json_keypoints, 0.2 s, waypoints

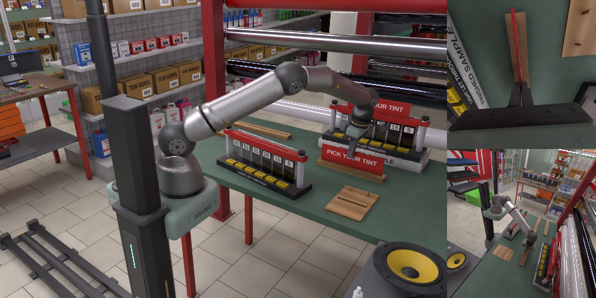R 610 -334 80, 0 14 -99, -100 0 0, 3. Base. Camera -654 -767 715, 69 58 -43, 63 -78 -4
{"arm": {"points": [610.4, -350.2, 198.5, 621.6, -333.5, 79.7, 598.6, -333.5, 79.7]}, "base": [0.0, 0.0, 0.000]}

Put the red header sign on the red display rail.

{"arm": {"points": [598.9, -336.8, 238.5, 608.8, -320.2, 119.7, 588.8, -320.1, 119.7]}}
